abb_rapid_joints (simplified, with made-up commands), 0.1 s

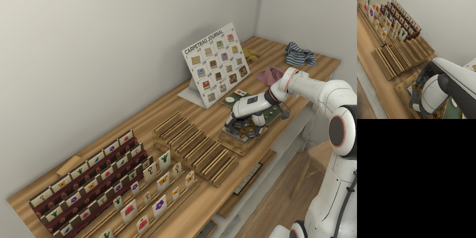R joints 52 2 113 21 72 -117, 446 -275 867, 1 -2 -100, 91 42 0, 9, tips 24 45 154, 25 88 157, 9 62 105, -14 57 94, -30 56 84. Torso joints 326. Base. Camera 92 474 1634, 52 -56 -65, -75 -66 -3
MoveAbsJ [51.8,2.1,113.1,21.4,72.4,-116.7], v10, fine, tool0;
g_MoveTo 8.5;
Set_thumb [24.2,45.2,154.2];
Set_index [25.0,88.4,156.8];
Set_middle [8.8,61.6,105.3];
Set_ring [-13.9,57.4,93.9];
Set_little [-30.1,55.6,84.1];
Set_torso [325.8];
Set_base [0.0,0.0,0.0];

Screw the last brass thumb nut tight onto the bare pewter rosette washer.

MoveAbsJ [51.0,10.6,103.1,11.3,89.9,-137.0], v500, fine, tool0;
g_MoveTo 8.8;
Set_thumb [24.3,45.2,154.2];
Set_index [25.0,88.6,156.3];
Set_middle [9.1,62.0,105.8];
Set_ring [-14.0,57.4,92.9];
Set_little [-29.8,55.6,83.8];
Set_base [0.1,0.0,0.0];
